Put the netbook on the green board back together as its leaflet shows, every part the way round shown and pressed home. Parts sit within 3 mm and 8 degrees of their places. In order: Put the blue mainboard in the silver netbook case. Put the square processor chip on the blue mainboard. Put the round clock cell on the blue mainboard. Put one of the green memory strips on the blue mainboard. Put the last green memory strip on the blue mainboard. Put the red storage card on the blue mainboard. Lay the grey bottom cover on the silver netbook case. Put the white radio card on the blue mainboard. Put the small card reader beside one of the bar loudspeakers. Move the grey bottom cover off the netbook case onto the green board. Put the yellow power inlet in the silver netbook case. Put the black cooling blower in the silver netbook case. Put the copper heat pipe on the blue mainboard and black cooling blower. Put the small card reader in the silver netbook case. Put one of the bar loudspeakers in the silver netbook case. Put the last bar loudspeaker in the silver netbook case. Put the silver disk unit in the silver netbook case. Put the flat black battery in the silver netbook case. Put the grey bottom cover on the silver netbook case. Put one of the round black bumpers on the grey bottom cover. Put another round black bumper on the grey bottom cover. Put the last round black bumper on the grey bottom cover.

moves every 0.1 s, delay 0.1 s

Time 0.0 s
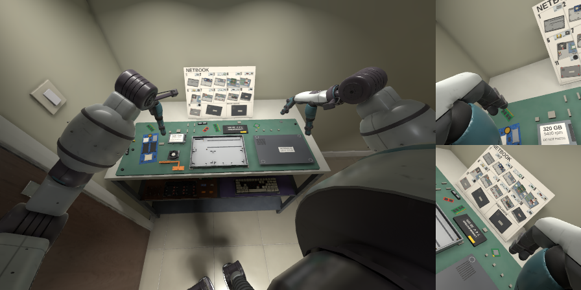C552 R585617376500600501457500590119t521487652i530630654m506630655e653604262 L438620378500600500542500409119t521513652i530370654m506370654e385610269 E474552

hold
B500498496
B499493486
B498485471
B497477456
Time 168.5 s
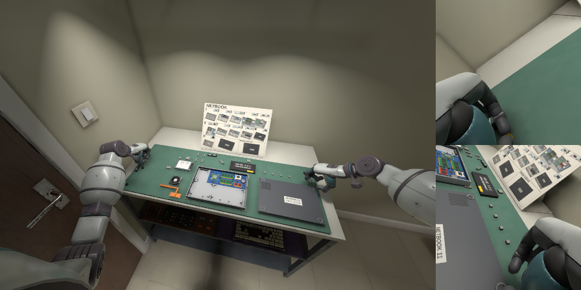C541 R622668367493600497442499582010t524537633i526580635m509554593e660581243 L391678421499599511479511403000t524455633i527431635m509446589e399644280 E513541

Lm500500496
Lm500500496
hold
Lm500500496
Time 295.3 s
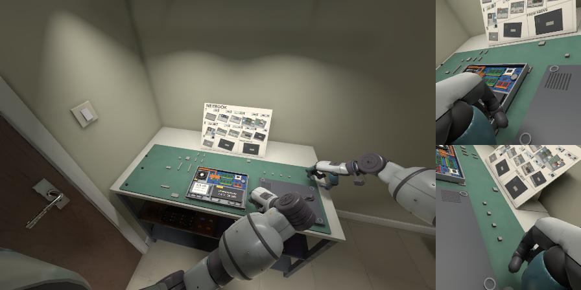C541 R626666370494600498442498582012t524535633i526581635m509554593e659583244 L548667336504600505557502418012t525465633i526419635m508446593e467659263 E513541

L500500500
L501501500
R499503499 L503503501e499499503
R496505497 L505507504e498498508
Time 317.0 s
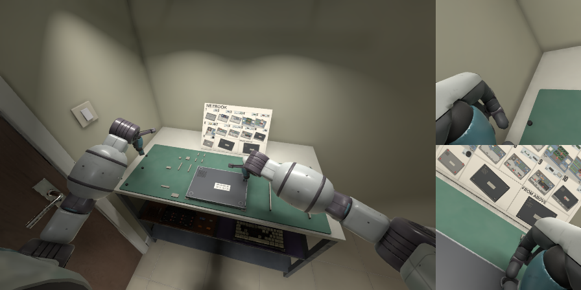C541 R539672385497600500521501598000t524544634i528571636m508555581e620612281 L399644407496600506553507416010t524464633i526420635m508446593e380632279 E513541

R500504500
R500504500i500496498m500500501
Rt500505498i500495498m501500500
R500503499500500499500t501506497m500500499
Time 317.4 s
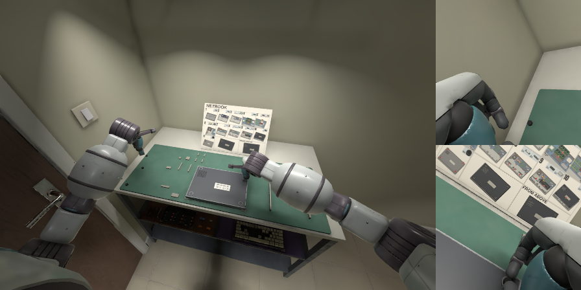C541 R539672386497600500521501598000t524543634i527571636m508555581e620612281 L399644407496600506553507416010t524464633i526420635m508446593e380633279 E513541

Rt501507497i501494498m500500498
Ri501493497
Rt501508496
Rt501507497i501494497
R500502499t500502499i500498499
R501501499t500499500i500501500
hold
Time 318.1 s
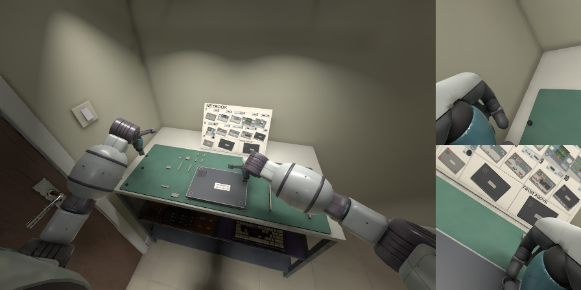C541 R539672385497600500521501598000t524543633i527571635m509555579e620612281 L399644407496600506553507416010t524464633i526420635m508446593e380632279 E513541

R501500500t500498500i500501500
Rt500498500i500501500
R500499500t500497500i499503500
R500496500t500498500i499504500
R500492500t500499500m500499503
R500487500m500499507
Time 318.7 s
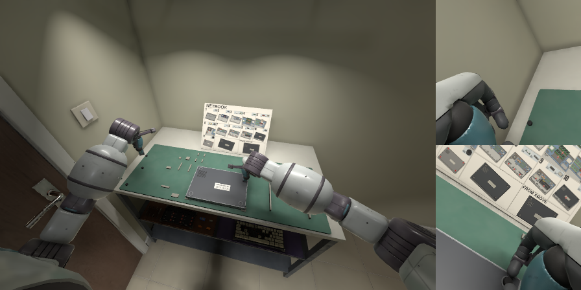C541 R539671385497600500521500598004t524540633i527575635m509555580e620611281 L399644407496600506553507416010t524464633i526420635m508446593e379632279 E513541

R499484500t500501500m500500507
R500488500m500500508
Rm500500506
Rm500500503
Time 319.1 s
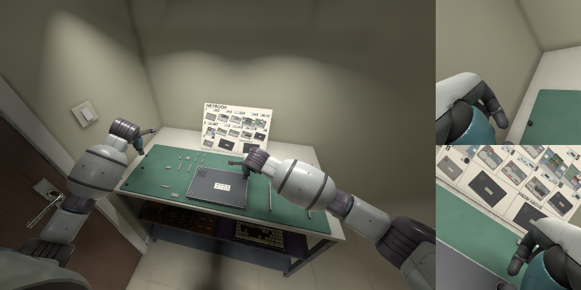C541 R539666385497600500521500598004t524541633i526576635m509554589e621610281 L399644407496600506553507416010t524464633i526420635m508446593e380632279 E513541

Rm500500502
Rm500500502
R499497500e501496502 L499501499500499500500t500497500i500502500
R500491500e503493503 L498504498500496499500t501497499i501503499m500500499
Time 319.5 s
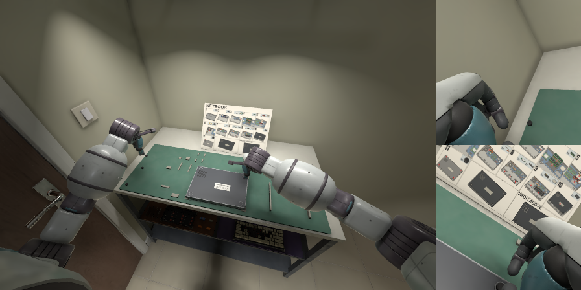C541 R539666385497600500521501598004t524541633i526576635m509554593e621610282 L399644407496600506554507416009t524463633i526421635m508446593e380633279 E513541

R504483498 L496508497500491499500t500499500i500501500m500499500
R512478493 L494514495499486499500t500500499i500502499
R522476487501500500500 L493519493499481498500t500496498i500505498m500500497e514509501
R534477479 L492525491499476498500t500501500i500500501m500501500
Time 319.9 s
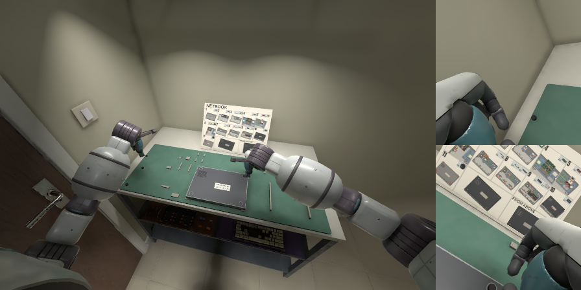C541 R543658383498600501521500598004t524541633i526576635m509554593e627606279 L397649405498600505568505427005t524461632i527424634m509445592e384636279 E513541

R542481474501501499500 L490530490499473498500t500500501i500498501m500500501
R547484471e539483465 L489535490499472497500m500500502
R548487471501500499500e539480462 L489534491499474497500i500499500
R549489471501500499500e538479458 L491531492499477498500
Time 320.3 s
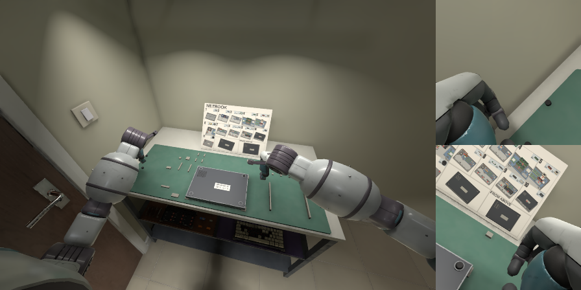C541 R561651372499600503522497598004t524541633i526576635m509554593e642599265 L392663401501600503590500457006t524461633i527422635m509446593e394642279 E513541

R548491470e535479456 L493525494500482499500
R549492470501501499500e532478454 L495519495500487500500
R549493470e530476453 L496513497500491500500
R548494470501500499500e528474453
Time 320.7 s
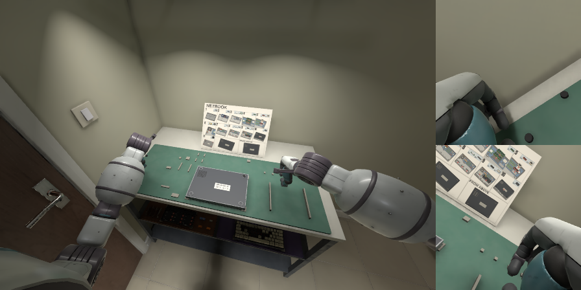C541 R581647360500600505522495597004t524541633i526576635m509554593e655590247 L390671399503600504597498476006t524461633i527422635m509446593e399645279 E513541

R544495473e524474456
R538495477501500500500
R530495483 L500499500
R522499486
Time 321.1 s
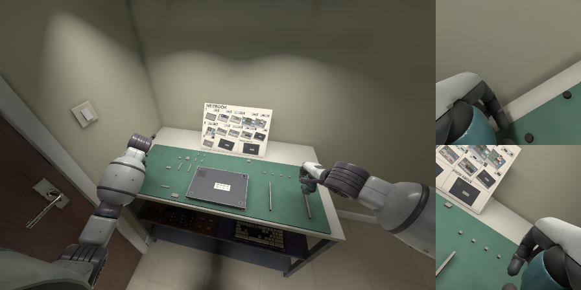C541 R597645350501600507522493597004t524541633i526576635m509554593e663581230 L390671399502600504597498477006t524461633i527422635m509446593e400645280 E513541

R514500491
R507499496500501499500
hold
hold
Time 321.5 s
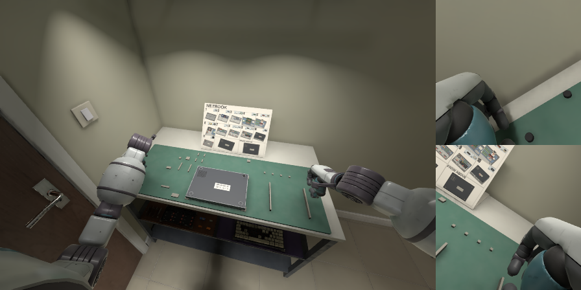C541 R600645347502600507523493597004t524541633i526576635m509554593e664579227 L390671398502600504597499477006t524461633i527422635m509446593e400645279 E513541

hold
L501502503
L501505506
L502507509
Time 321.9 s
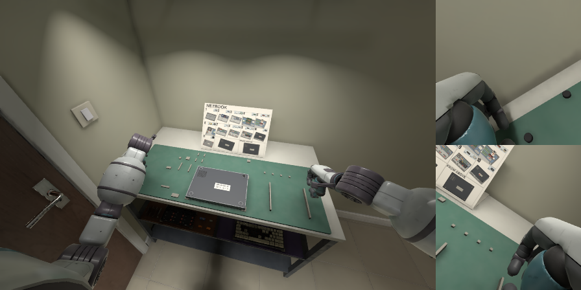C541 R600645347502600507523493597004t524541633i526576635m509554593e664579227 L390672400502600504597499477006t524461633i527422635m509446593e400645280 E513541

L502508511
L502509511499500501500
L502510510
L502510506500500500500
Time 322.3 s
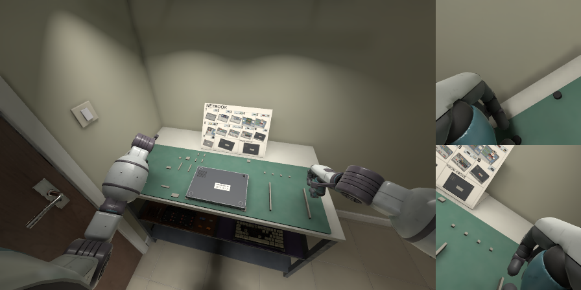C541 R600645347502600507523493597004t524541633i526576635m509554593e664579227 L391676404501600502597499477006t524461633i527422635m509446593e402644284 E513541

R500500500 L501509503
L500506500
L500505500
hold
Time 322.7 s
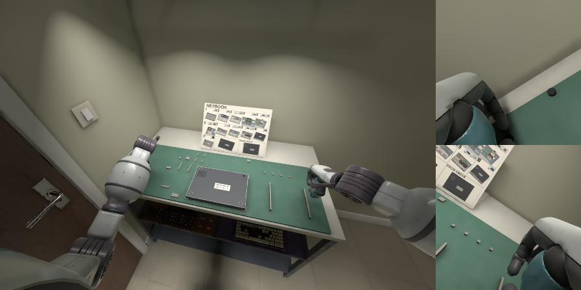C541 R600645347502600507523493597004t524541633i526576635m509554593e664579227 L391678404502600503597499477006t524461633i527422635m509446593e403644284 E513541

hold
hold
Lt500498500i500502500
Lt500495500i500505500
hold
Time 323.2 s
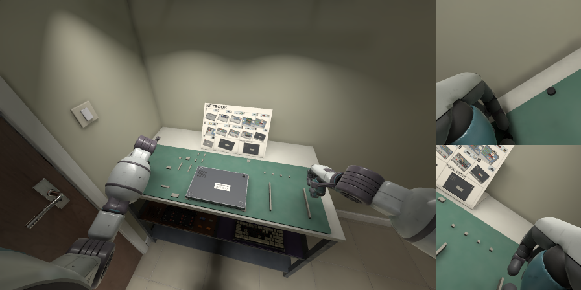C541 R600645347502600507523493597004t524541633i526576635m509554593e664579227 L391679404502600503597499477003t524459633i527424635m509446593e403644284 E513541

L500501500t500496500i501505500
Lt500497500i501505500
Lt500497500i501505500
Lt500500499i500502499m500500499
Lt501497497i501504497m500500496
